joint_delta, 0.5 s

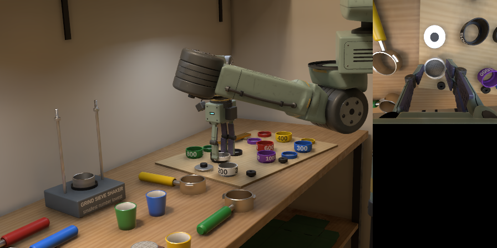R joints -37 108 84 130 74 83 -67, 538 -180 78, 1 0 -100, -44 -90 -1, 49. Torso joints 607. Base. Camera 278 1260 509, 24 -94 -23, -97 -23 -5

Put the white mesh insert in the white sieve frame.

R484500494532495496484491 B500500500
